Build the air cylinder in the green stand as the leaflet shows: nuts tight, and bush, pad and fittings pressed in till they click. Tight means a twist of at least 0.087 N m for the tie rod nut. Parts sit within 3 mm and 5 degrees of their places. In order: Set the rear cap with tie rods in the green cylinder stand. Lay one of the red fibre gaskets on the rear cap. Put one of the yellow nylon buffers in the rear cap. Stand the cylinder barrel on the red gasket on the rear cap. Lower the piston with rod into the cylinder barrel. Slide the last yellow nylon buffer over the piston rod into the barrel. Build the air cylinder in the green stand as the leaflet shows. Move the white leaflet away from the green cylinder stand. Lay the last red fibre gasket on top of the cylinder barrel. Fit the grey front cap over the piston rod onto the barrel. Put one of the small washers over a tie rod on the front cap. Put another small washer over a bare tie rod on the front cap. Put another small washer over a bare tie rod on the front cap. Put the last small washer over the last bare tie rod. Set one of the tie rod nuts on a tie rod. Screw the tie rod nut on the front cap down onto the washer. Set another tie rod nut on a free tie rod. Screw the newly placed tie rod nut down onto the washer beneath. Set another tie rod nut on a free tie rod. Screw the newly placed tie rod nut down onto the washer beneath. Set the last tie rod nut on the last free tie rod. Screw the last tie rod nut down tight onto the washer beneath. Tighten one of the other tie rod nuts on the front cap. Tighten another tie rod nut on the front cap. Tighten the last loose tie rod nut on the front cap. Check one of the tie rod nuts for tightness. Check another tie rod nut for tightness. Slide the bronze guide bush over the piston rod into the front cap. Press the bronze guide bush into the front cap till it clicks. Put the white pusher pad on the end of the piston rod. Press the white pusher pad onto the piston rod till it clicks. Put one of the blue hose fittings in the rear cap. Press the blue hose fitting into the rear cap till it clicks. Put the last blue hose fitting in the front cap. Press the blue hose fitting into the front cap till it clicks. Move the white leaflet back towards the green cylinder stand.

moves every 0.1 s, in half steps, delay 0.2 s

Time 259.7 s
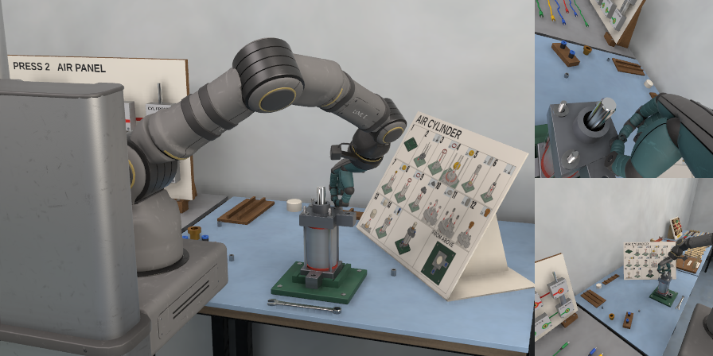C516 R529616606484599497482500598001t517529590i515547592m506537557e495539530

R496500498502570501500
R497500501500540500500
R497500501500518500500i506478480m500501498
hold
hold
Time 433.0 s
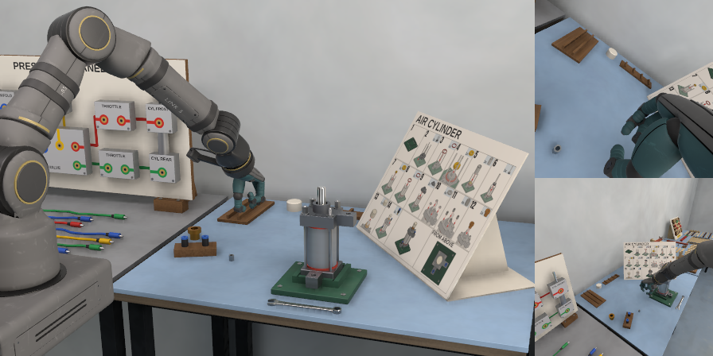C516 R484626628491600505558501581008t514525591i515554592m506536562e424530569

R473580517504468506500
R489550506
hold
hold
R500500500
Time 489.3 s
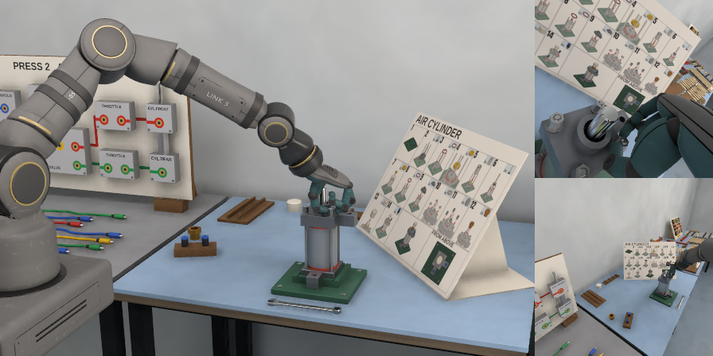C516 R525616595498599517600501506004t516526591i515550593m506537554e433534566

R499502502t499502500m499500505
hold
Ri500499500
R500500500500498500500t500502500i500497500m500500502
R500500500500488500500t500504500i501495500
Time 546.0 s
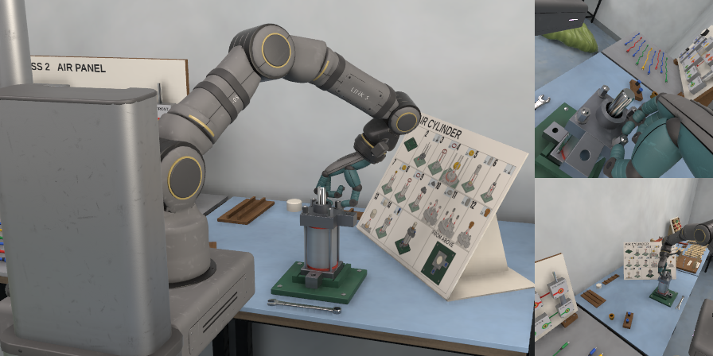C516 R528617606493598484409500543008t514525590i515554592m505536562e495538571

R500500500500490500500i500495500
R500500500500502500500t500502500i500495500
R500500500500514500500t501501499i501496498
R501500498500532500500t502512493i503488491m500500498
R503500499500546500500t503521485i505480483m500500497
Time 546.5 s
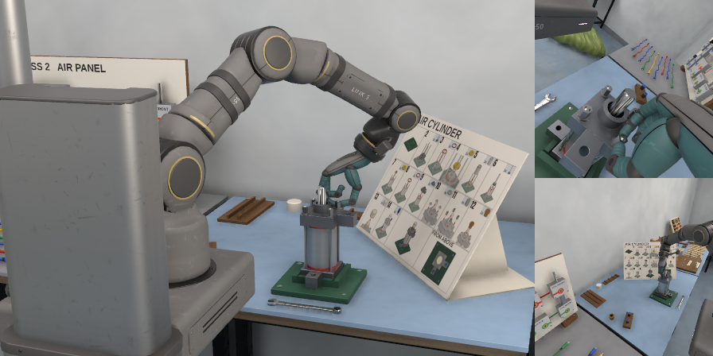C516 R528617606494598484407500537001t514528591i515548592m505536562e495539572

R503498499500554500500t504523483i506479481
R503498499500554500500t504525482i506476480m500500497e484474487
R503498499500540500500m500500497
hold
R500500500i506476478m500500497
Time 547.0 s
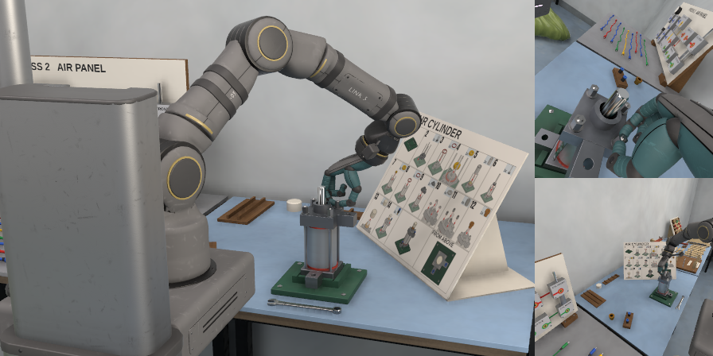C516 R529617606488598487424500565000t515529590i515548592m506536558e494535569

hold
hold
R501500498498528499500m500501498
R501500498498556499500
R502500496500580500500
R502500496501584498500
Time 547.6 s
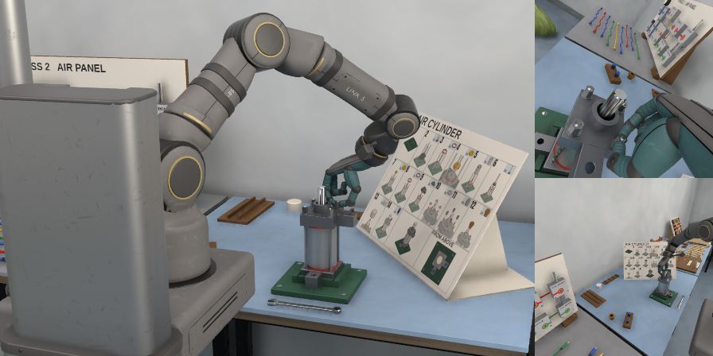C516 R529617606487598488430500571000t515529591i516547592m506537555e492533568

R501500498500580500500
R501500498500570500500
R501500498500548500500
hold
hold
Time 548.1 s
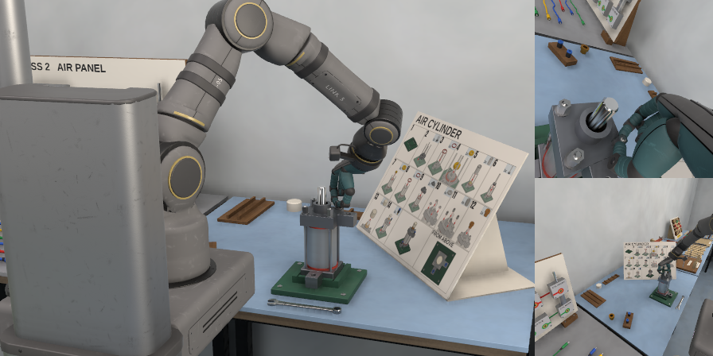C516 R529616606483598495475500597001t513529591i516548593m506537553e486525562

hold
R502502501500510500500
R502502501500520500500
R502500501500526500500
R502502501498524499500
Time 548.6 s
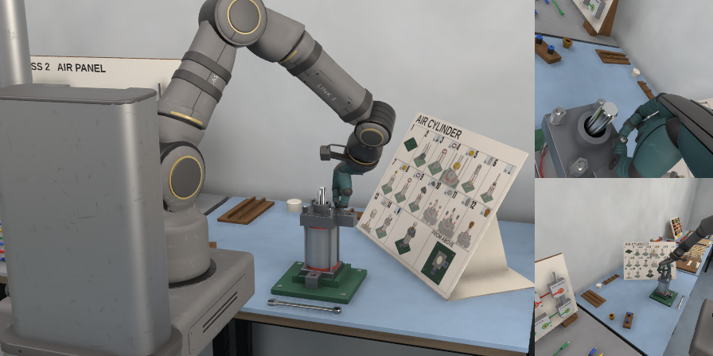C516 R529616606483598498491500600001t512529591i516548593m506537553e484523560

R502502501498516499500
hold
R502502501500504500500
hold
hold
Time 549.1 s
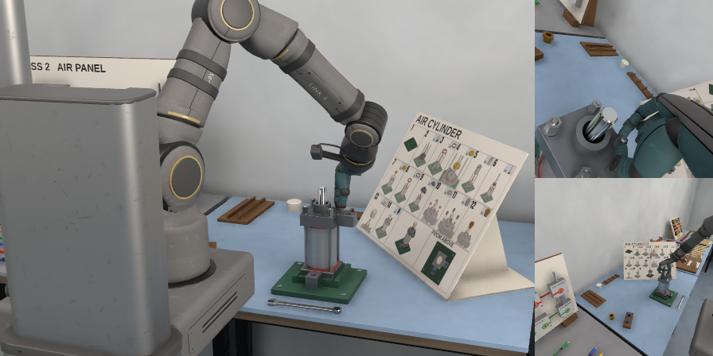C516 R529616606483599500505500600001t511529591i516548593m506537553e481521559

R502502501500498500500t506520487i504480484m500500499
R502502501500496500500t502507497i501492496m500500499
R502502501500492500500t500499500i500501500m500500501
R502502501500490500500t500498500m500500501
Rt500498500i500503500
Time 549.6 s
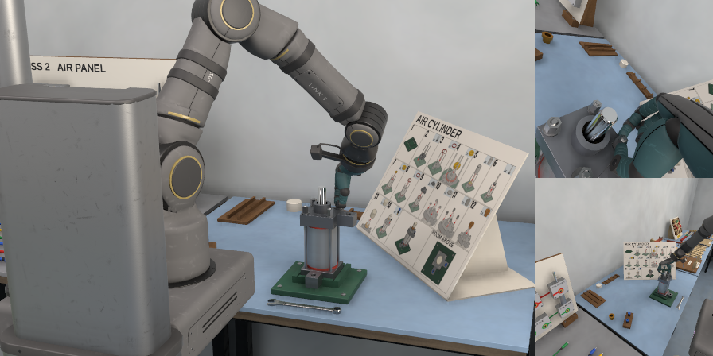C516 R529616606483599501505500600001t511529591i516548593m506537553e482521559

Rt500497500i500503500
Rt500495500i499507500m500500501
Rt502496500i499505499m500499504
Rt502498500i499503499m500499506
R500496500t503500500m500499506
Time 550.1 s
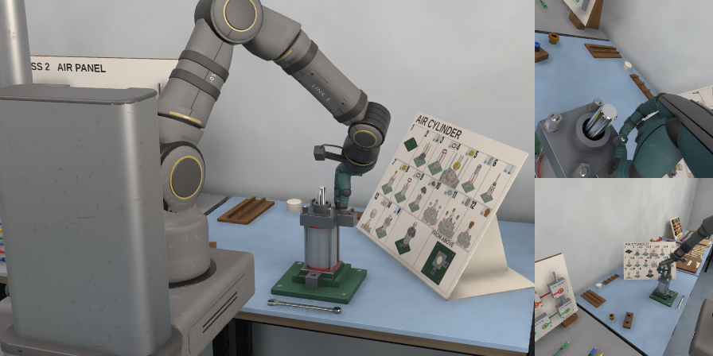C516 R529617606483599500501500600006t511526591i516552593m506537554e482522559

R500484500m500500505
R500468500
R499442502
R499424502
R499418502
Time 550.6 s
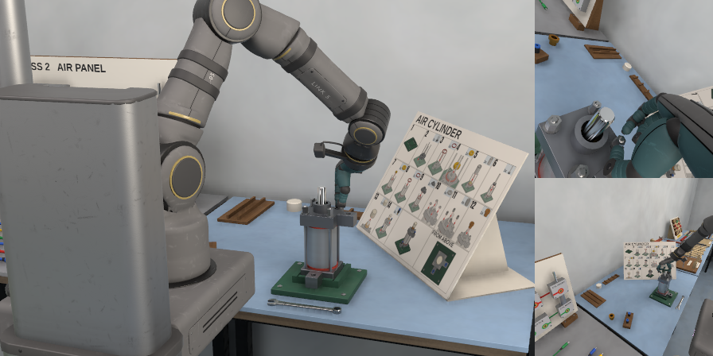C516 R529615606483599500501500600009t514524591i515555592m506536561e481521559

R502428501
R502454501
R502478501
hold
hold
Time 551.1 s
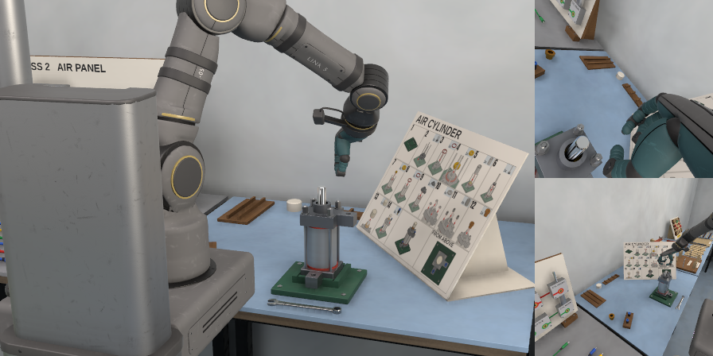C516 R529600606483599500501500600009t514524591i515555592m506536562e476517553

hold
B498503500
B491512500
B482525500
B472537500
B466545500
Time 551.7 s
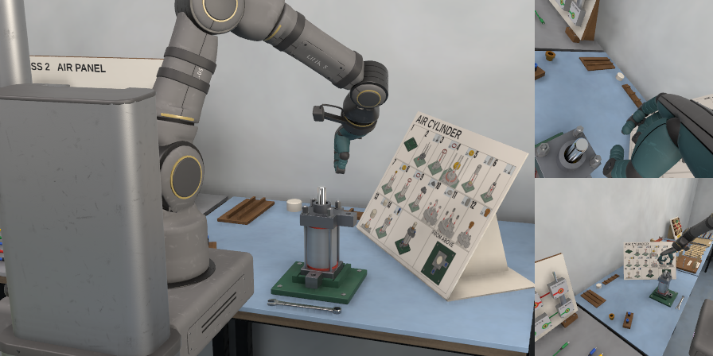C516 R528599606482598500501500600009t514524591i515555592m506536562e474517553

B464549500
B465548500
B469543500
B475533500
B485521500
